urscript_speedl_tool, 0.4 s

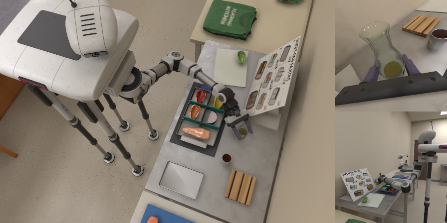R 292 1312 494, 42 50 -76, -87 -1 -49, 60. Base. Camera 1361, -7 90 44, 100 8 0

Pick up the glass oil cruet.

speedl(in_tool([0.017, 0.003, -0.012, -0.01, -0.01, 0.00]), a=5)
rq_move(154)
set_base([0.000, 0.000, 0.000])
